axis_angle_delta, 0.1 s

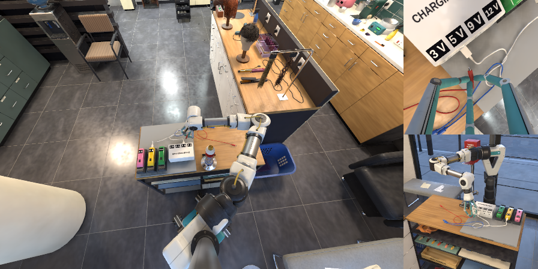R 527 -339 56, 17 12 -98, 96 -23 14, 5, tips 0 -9 198, 12 7 199, -5 0 198. Base. Head -42 60. Camera 51 -54 1026, 37 -33 -87, -67 -74 0

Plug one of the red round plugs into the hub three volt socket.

position: -0.7 -0.2 0.0; rotation: 0.39 -0.38 0.84 7.5; gripper: 0.0; thumb: 0.0 0.6 -0.2; index: -1.4 -0.9 -0.5; middle: 1.3 -0.3 -0.5
base: 0.0 0.0 0.0
head: 0.1 0.0
